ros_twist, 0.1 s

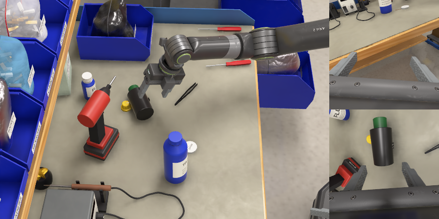R 628 -637 108, 28 -27 -92, -87 34 -36, 72. L 584 -40 28, 42 -85 -31, -90 -34 -27, 110. Camera 1332 245 1387, -41 -49 -77, -75 66 -2

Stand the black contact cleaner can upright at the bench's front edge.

right_twist: {linear: {x: 0.037, y: -0.030, z: -0.108}, angular: {x: -0.04, y: 0.02, z: 0.00}}
right_gripper: {position: 0.072}
left_twist: {linear: {x: 0.000, y: 0.000, z: 0.000}, angular: {x: 0.00, y: 0.00, z: 0.00}}
left_gripper: {position: 0.110}
